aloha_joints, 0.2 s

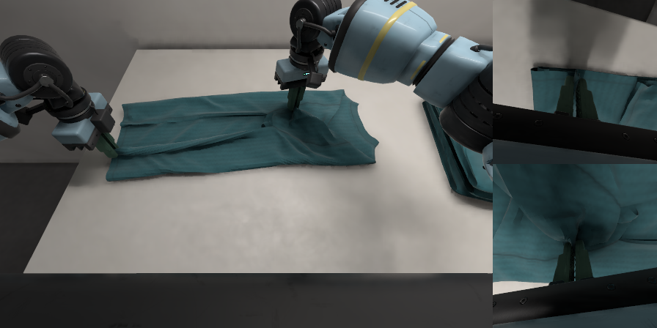R joints 118 16 -87 60 -94 90 27, 645 -126 843, 0 0 -100, -29 96 1, 4. L joints 107 58 -77 107 -97 93 -42, 498 313 834, 0 0 -100, 100 1 0, 6. Torso joints 343. Base. Head 0 57. Camera 205 0 1230, 54 0 -84, 0 -100 0
[1.865, 1.019, -1.340, 1.867, -1.690, 1.621, -0.731, 0.05, 2.052, 0.287, -1.515, 1.051, -1.641, 1.567, 0.470, 0.04, 0.343, 0.000, 0.000, 0.000, 0.000, 0.998]

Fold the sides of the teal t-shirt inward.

[1.869, 0.988, -1.344, 1.813, -1.635, 1.676, -0.749, 0.05, 2.042, 0.306, -1.518, 1.071, -1.645, 1.559, 0.472, 0.05, 0.343, 0.000, 0.000, 0.000, 0.000, 0.998]
